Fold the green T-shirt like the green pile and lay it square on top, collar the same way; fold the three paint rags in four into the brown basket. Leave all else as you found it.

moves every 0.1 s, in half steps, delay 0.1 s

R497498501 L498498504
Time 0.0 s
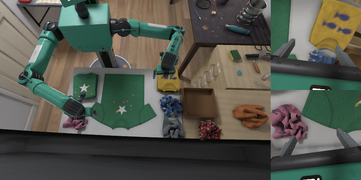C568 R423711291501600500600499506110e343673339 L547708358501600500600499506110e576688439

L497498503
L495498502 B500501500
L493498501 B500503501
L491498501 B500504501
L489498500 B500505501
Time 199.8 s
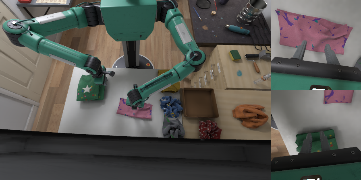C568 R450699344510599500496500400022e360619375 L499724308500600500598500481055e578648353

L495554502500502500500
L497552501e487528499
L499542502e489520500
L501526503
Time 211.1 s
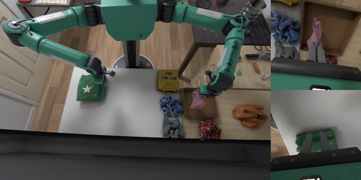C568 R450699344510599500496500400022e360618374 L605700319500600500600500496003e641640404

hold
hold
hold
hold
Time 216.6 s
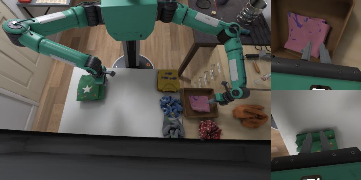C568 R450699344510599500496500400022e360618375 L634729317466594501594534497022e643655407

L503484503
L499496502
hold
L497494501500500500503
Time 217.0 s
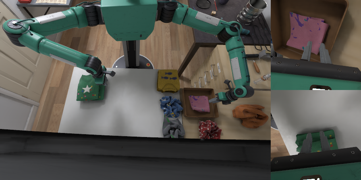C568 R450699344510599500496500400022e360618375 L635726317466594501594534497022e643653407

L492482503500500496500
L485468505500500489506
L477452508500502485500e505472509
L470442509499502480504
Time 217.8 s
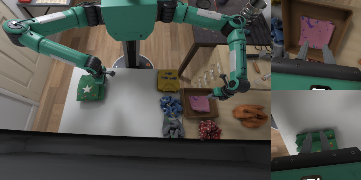C568 R450699344510599500496500400022e360619375 L624711320483599500598517496038e645646412

L439464516500500489500
L435468517499502491503
L435472517500502494500
L435476517500500494500e492482484
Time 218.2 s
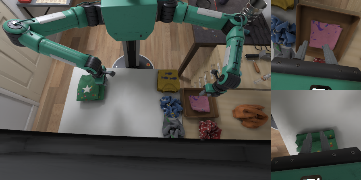C568 R450699344510599500496500400022e360619375 L611704323490600500599510496044e645644412

L433480516501500492500
L430482517499500491505
L430488519499500493500
L434490518500500494500
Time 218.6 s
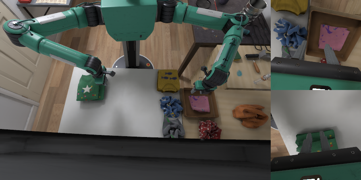C568 R450699344510599500496500400022e360619375 L597700326497600500600503496049e643641409

L446494515502500494500
L461496510
L481498505
L494498504
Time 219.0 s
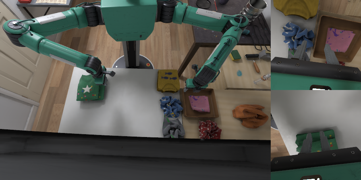C568 R450699344510599500496500400022e360619375 L587699328500600500600500496049e641640404

L500498504498500499500
hold
L499498502500500500500
B500499500
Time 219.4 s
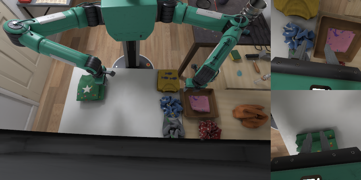C568 R450699344510599500496500400022e360619375 L587699329500600500600500496049e641640404

B499492497
B497479493
B494465488
B491453484
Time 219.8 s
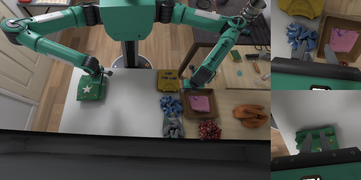C568 R444699345510600500494500400022e355619376 L580700328499600500600501495049e637640403

B490445480
B490441479
B490443480
B491449482
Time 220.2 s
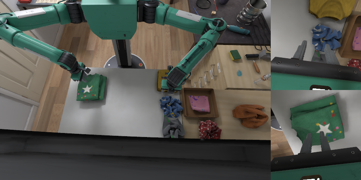C568 R412699351510599499489500401022e328619387 L547699326500600500599500489049e610640398

B493457485
B495470489
B497485494
hold
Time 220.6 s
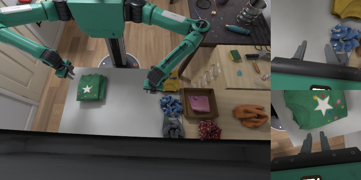C568 R390699356511599499485500401022e306619396 L524699326501600500599499485049e589640395

hold
hold
hold
hold
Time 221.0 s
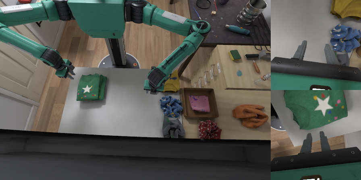C568 R392699356510599499485500401022e305619397 L526700326500600500599500485049e588640395

hold
hold
R500498496502500501504e504496491 L493498508500508500503e496492494
R495498487504498500500e507496488 L480498511500516500508
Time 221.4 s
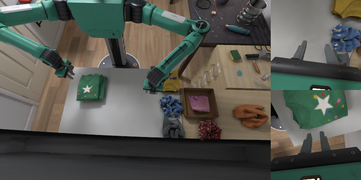C568 R391699356510599499485500401023e305619397 L525699326500600500599500484049e588640394

R491500479506496500500 L467500517499522502500
R489502474508496501503 L459504520499528502504
R491498470508496501500 L457502521499532502500
R491498470511496500500 L454504522499532502505
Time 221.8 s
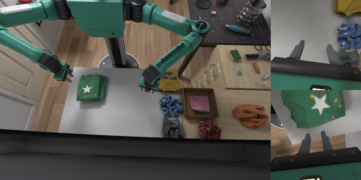C568 R390699351510599504487506401029e307619394 L518700329499600500594501467061e587639393

R489498469511496500500 L454506522499530502500
R490500468508496501505 L452506522499530502504
R490500466508496501500 L450508521499532502500
R488500465508496501503 L449510520499532502505e480496475
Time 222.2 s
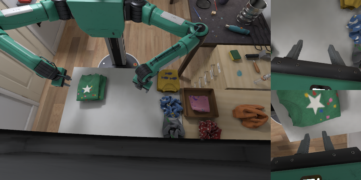C568 R388699344509599512490513401034e309620391 L508701333498600500584501446070e584639389

R489500463509496499500 L449510520499530502500
R488500465509496499500e526504474 L446510521499530502505
R489500463510496502500 L444512520499532502500
R490500461508496501505 L447514519499532502504
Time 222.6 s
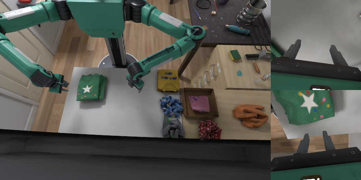C568 R385700335508598520493520402037e313622386 L497704337497600500569502428080e580639384

R490502461508496501500 L447516519499532502500
R488502461508496501500 L445516518499532502505
R488500461510496502500 L443516518498530504500
R488502461511498500500 L440516519498530504506
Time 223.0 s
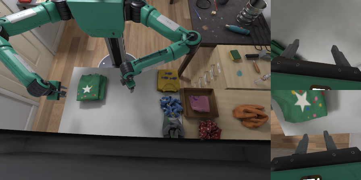C568 R383700326507596527496527404042e319624381 L485708341496600500550502413089e573641377

R488504456513498501500 L438522520499530502500e455504462
R487506452515500500505e551522460 L433526520497530501505e450508458
R488510450515500500500 L431530519497530503500e445518460
R488510450515500500497 L431534519498528504505e447522461
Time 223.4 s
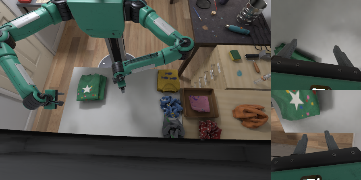C568 R380701316507593537497537407047e327628374 L471713344495600500529502404100e564642369

R489514452515500500500 L434542518498528504500e443526464
R490510455515500500500 L437544515497528503505
R491516464515500500500 L443552511497526501500
R495508470514500502500 L448552507499524502500
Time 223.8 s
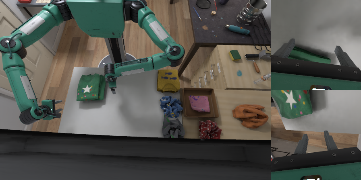C568 R378704305507587548497548413044e339635366 L457723347493600500509501400110e552647361

R498508480513498501500 L456562508499514502500
R501506487508498501500 L467564506
R500504494504500500500 L479554504
R500500500502500501500 L488538504
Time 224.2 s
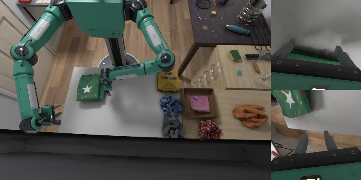C568 R378707300507583556497556417044e353643360 L448737348493600501500500400110e541657357

R498498504502500501500 L495518502
R500498504
L500498500
hold
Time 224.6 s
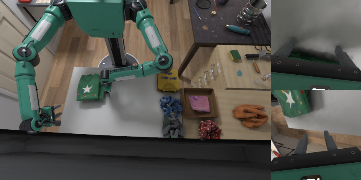C568 R377707300507582556497557418044e354644360 L448740348492600500500500400110e540659357

hold
hold
hold
R500498506
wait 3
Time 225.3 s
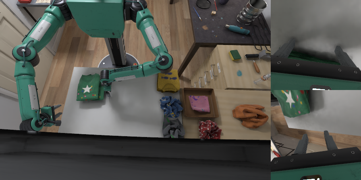C568 R377707301507582556497557418044e353643360 L447740348492600500500500400110e540659357

L495498502
L490500503500502500500
L486502503e485498494
L482502501
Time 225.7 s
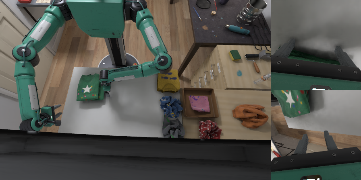C568 R377707301507582556497557418044e353643360 L446740348492600500499500400110e539659356

L480500502
L481500503
L481498503499500502500
L479498504
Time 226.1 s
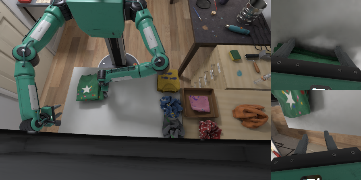C568 R377707301507582556497557418044e353643360 L442740348492600500499500400110e535659355

L479498504
L481500505
L480500507500498500500
L480498507
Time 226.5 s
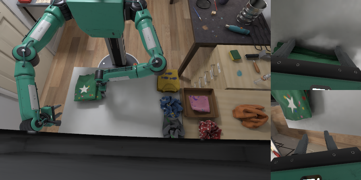C568 R377707301507582556497557418044e353643360 L437741349492600500500500400110e531660354

L480498507
L482498508
L481498509
L482498508
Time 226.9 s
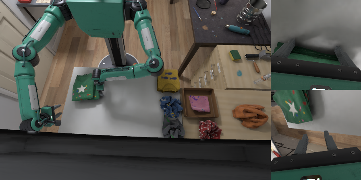C568 R377707301507582556497557418044e353643360 L433740350492600500500500400110e528661353

L482500508
L481500509
L483498510
L483498510500498500500
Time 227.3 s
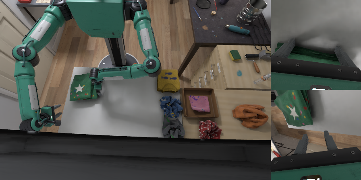C568 R377707301507582556497557418044e353643360 L429741352492600500500500400110e524662352

L482498512e480498496
L482498512
L486498507
L491498507
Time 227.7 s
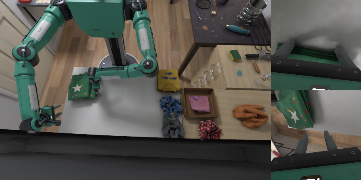C568 R377707301507582556497557418044e353643360 L426740354492600500501500400110e520661351

R501498503
hold
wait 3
L502500501
hold
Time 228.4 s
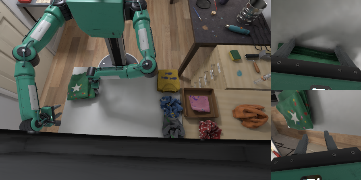C568 R377707301507582556497557418044e354643360 L425740354492600500501500400110e519662351

hold
hold
L515494500
L529486497500498500493
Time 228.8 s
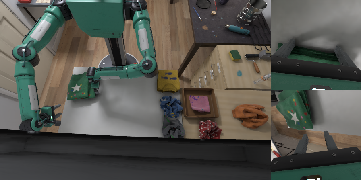C568 R377707301507582556497557418044e354643360 L425741354492600500501501400110e519662351

L532468491503498499500
L527450487507500499494
L517440485509500499500
L511438483506500500493
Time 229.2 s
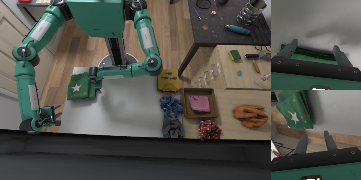C568 R377707301507582556497557418044e354643360 L431733351492600503502504400097e525658352

L508440481506500500500e511468500
L507440477509500499491
L504448469516500498500
L501456460520500498492
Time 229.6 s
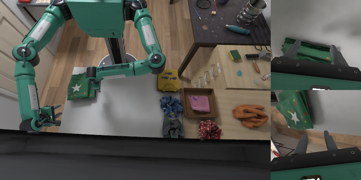C568 R377707301507582556497557418044e354643360 L433720347492599510502510401081e528651352

L497466454523498496500
L494470450523498496492
L491474449522500498500
L490478446520500498494
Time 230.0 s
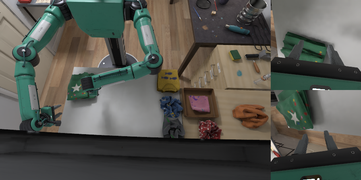C568 R377707300507582556497557418044e354643360 L432713336494596527503527404065e524651351

L488482445518500499500e445504492
L486484445516498498495e440504495
L484486444516498498500e427504494
L483490446516500498494e419506497
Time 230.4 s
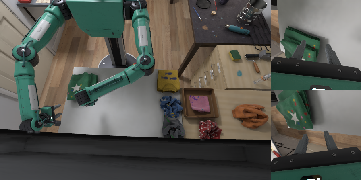C568 R377707300507582556497557418044e354643360 L429709324495591541504541409054e513652350

L482492443514500497500
L482492445512500498500
L484496459509500499500
L489498474505498498500
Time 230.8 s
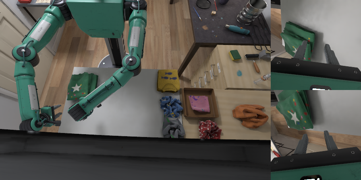C568 R377707300507582556497557418044e353643360 L425708311496586551504551414048e495653350

L496498488503500499500
L503498499500500500503
hold
L503500503498500499497
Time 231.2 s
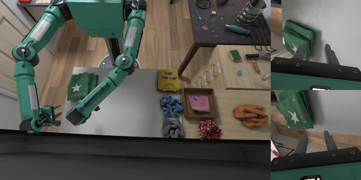C568 R377707300507582556497557418044e353643360 L424708309497585553505553415051e486654351

hold
hold
hold
hold
hold
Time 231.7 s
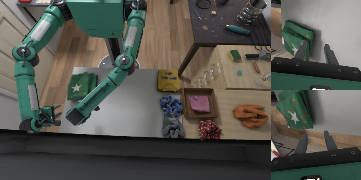C568 R377707300507582556497557418044e353643360 L424708309497585552505552415046e486654351

hold
hold
L504496506
hold
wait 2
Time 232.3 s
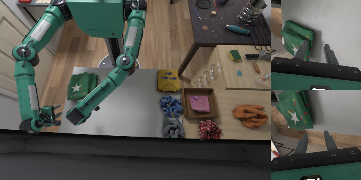C568 R377707300507582556497557418044e353643360 L424708309497585552505552415046e487653351

R500508515504498500504 L495508511506498502500
R500518526508496501503 L485516520511496505500
R498530536514492502500 L474526531517494505500
R497536544517490501500 L470530537520494504500
